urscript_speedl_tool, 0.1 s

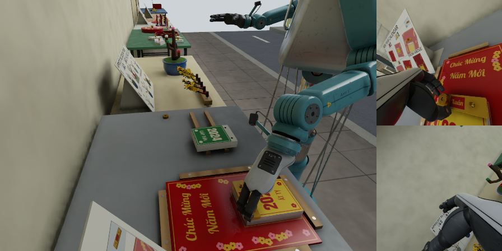R 165 119 1139, -60 -3 -80, -80 -1 60, 96, tips 15 -12 123, 21 106 124, 4 106 125. L 144 402 306, 0 100 1, 61 -1 79, 35, tips 15 -22 124, 24 -71 125, 6 -72 126. Base. Camera 459, 0 54 84, 100 0 0

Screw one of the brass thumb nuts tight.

speedl(in_tool([0.000, 0.000, 0.000, 0.00, 0.00, 0.00]), a=5) # right
rq_move(0) # right
set_thumb([0.000, 0.000, 0.000]) # right
set_index([0.000, 0.000, 0.000]) # right
set_middle([0.000, 0.000, 0.000]) # right
speedl(in_tool([0.000, 0.000, 0.000, 0.01, 0.03, -2.00]), a=5) # left
rq_move(163) # left
set_thumb([0.000, 0.000, 0.000]) # left
set_index([0.000, 0.000, 0.000]) # left
set_middle([0.000, 0.000, 0.000]) # left
set_base([0.000, 0.000, 0.00])
